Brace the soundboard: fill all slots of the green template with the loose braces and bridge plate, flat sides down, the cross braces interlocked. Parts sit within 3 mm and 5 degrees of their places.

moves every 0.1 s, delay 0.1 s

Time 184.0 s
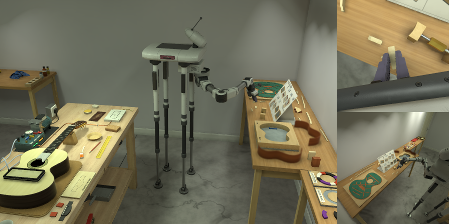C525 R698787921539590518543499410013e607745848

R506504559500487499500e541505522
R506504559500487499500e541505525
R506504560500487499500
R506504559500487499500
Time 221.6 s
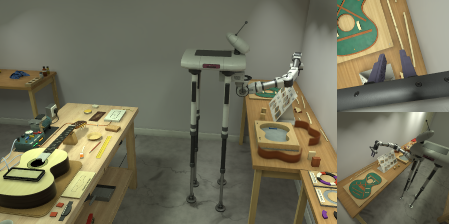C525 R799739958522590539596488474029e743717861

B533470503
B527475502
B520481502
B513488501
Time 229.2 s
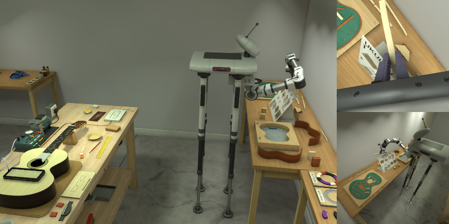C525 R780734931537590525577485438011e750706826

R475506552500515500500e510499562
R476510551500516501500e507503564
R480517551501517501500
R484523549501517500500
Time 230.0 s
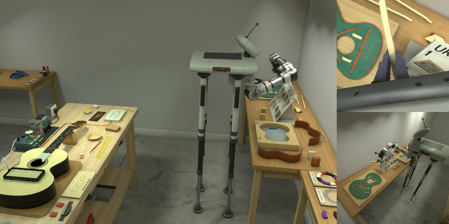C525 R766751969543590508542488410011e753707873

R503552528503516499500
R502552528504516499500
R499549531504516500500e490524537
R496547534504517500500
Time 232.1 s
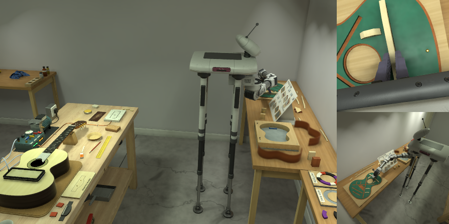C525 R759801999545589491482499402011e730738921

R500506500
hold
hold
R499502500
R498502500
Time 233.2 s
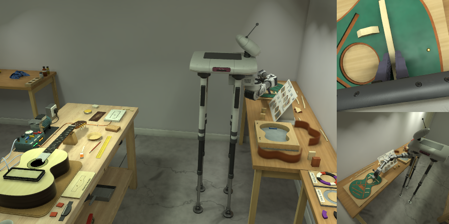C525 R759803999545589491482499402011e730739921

R500500500500500500540
R500500500500500500535
hold
hold
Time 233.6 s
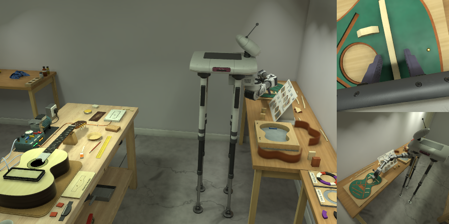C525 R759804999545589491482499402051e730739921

hold
R500495500
R500486500
R500472500
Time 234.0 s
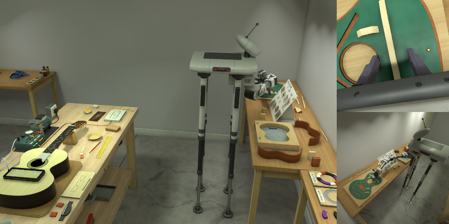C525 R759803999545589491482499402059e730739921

R500459499
R500449499500499500500
R499445498500498501500
R498444496500496501500
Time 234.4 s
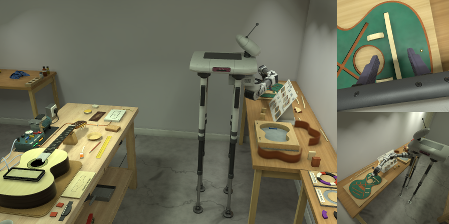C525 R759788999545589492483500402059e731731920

R498443494500495502500
R498444490500493503500
R499447486501489505500
R500456481501485506500
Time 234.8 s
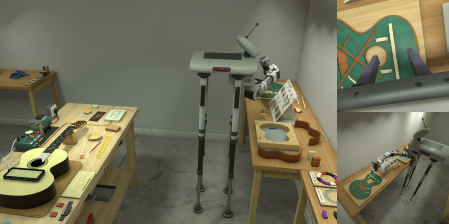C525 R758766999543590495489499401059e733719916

R502468477501483507500
R504482476500483508500
R507492475500482509500
R510499474499482509500
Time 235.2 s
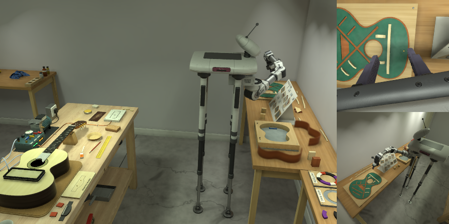C525 R759752995535594505511501401059e741712903

R513503471499482509500
R517506471498483509500
R521508470498483509500
R525509469497483509500
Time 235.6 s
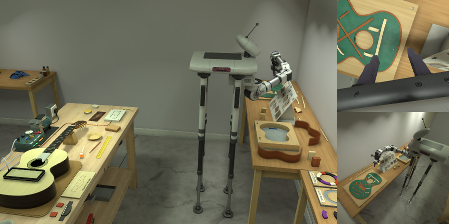C525 R763752984521597510535502407059e749714890

R528509468497483510500
R531509467496483510500
R533510465495483509500
R536511463495483508500
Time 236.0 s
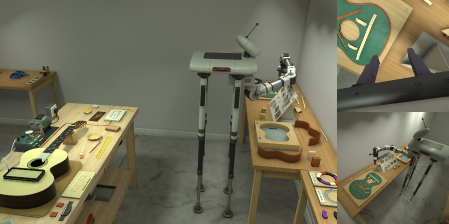C525 R774756971505599509556505417059e754719880

R538511462495483508500
R538511461494482507500
R538511460494482506500e501499497
R538510458494482505500e500496497
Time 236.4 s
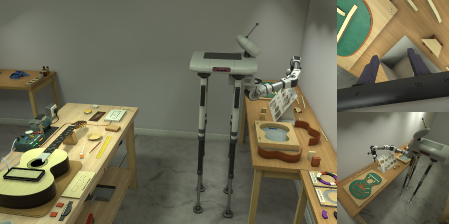C525 R789760956492600501573507432059e756722876

R537510455495482503500
R530511453496481501500e504498482
R522512450497480499500e505496465
R511513450500481497500e506496448
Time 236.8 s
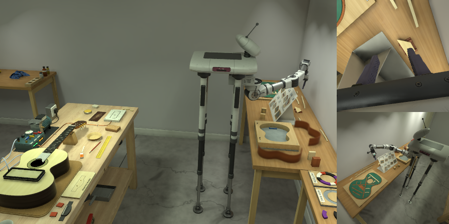C525 R803765939487599492588507452059e757721872

R497518452504482495500
R486528460506485494500
R481538469507489494500
R483544481506493496500
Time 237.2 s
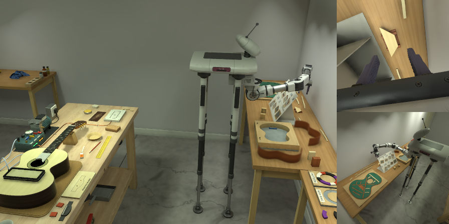C525 R803772920495600493597503476059e759722847

R489544490504497498500
R494539496502499499500
R497530499
R499519499
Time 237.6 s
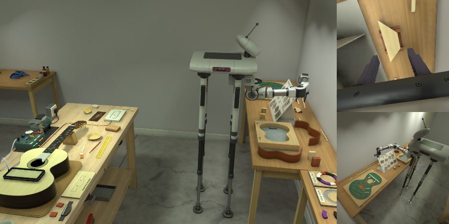C525 R798789915500600499598500482059e758730834

hold
R500502500
hold
hold
hold
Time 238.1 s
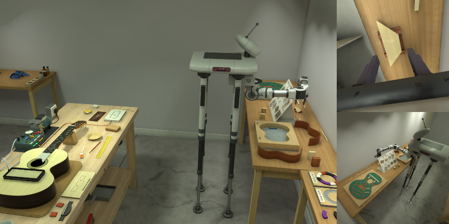C525 R798794914500600499598500482059e758733833

hold
Re499486501
Re497471502
Re496462506
Re495462509
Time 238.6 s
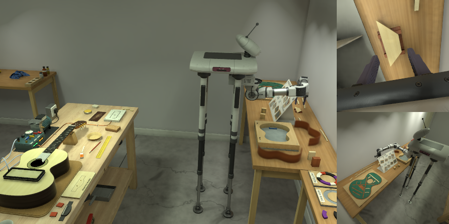C525 R798794914500600499598500482059e758728834

R500500501e494463511
Re493465513
Re492467514
Re494477510
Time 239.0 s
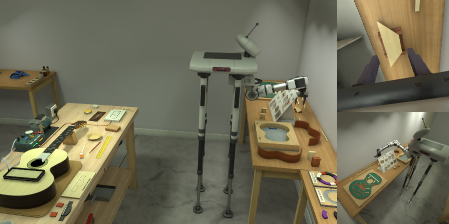C525 R798794914500600499598500482059e755713838

R500499500
hold
hold
R500508501e503510498
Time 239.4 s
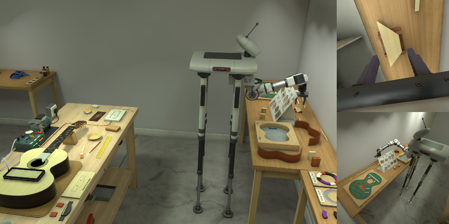C525 R798794914500600499598500482059e754707841

R500516501e506519497
R500526501e507523498
R500529501
R500526501
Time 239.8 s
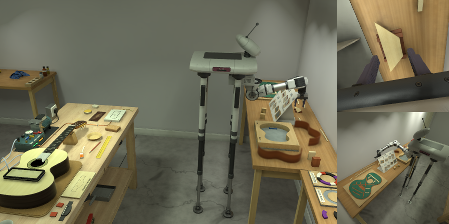C525 R798801915500600499598500482059e756713840

R500519500
R500510500
hold
R500501500
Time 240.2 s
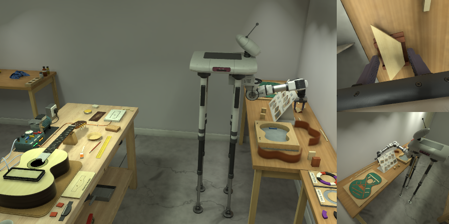C525 R798808915500600499598500482059e757717841

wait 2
R500500500500499500460
R500500500500499500460
R500500500500500500460
hold
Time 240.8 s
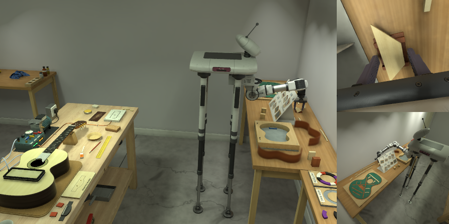C525 R798808915500600499599500483059e757718841

R500500500500500500460
R500500500500500500490
R500494500500500500490
R499485500500500500490
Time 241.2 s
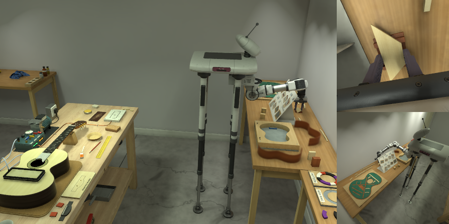C525 R798808915500600499598500483042e757718841

R500471500
R500458501
R500448502500501500500e493480496
R500443504e495487495
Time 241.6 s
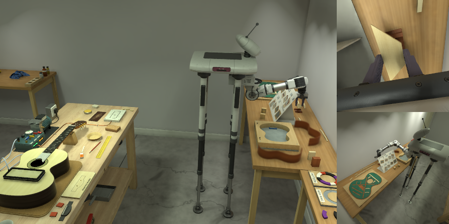C525 R798795915500600499598500483042e756712840

R499442506500502501500e498496497
R500442508500503501500e500499502
R500443511500505501500e500497508
R500443514500506500500
